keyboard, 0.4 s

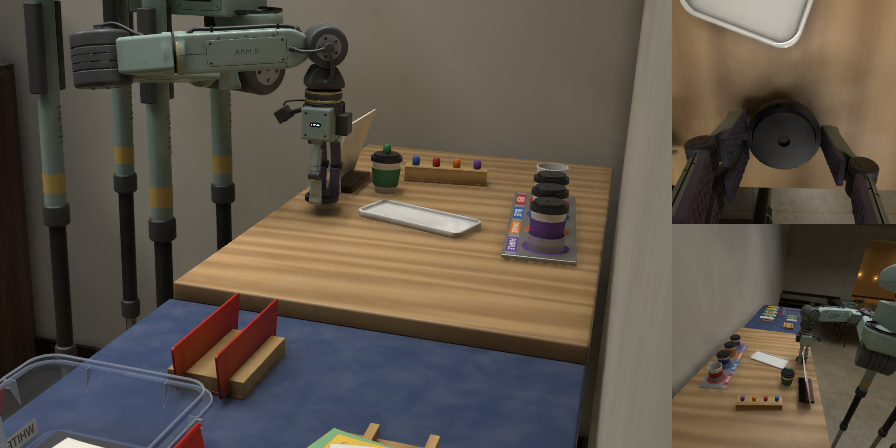R -14 406 1478, 0 100 0, -29 0 -96, 58. Base. Camera 445, 1 30 95, 100 -3 0

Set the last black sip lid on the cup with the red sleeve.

> d86 r25 w13 x2
